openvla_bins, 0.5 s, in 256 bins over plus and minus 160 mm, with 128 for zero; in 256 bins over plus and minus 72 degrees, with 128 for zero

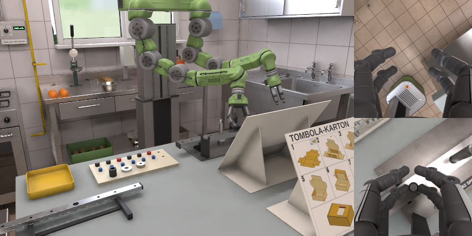R 293 34 1390, -3 98 -21, -100 -1 10, 7, tips 18 -13 147, 18 10 146, -18 16 147, -18 -14 147. L 577 -102 1641, 35 91 23, -18 30 -94, 57, tips 18 37 146, 18 -36 147, -18 -36 147, -18 37 147. Base. Camera 554, -1 -95 -31

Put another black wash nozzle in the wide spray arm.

128 128 128 128 128 128 33 128 128 128 128 129 128 128 128 128 128 129 128 128 128 128 128 128 128 117 128 128 128 128 128 128 128 128 128 128 128 128 128 128 128
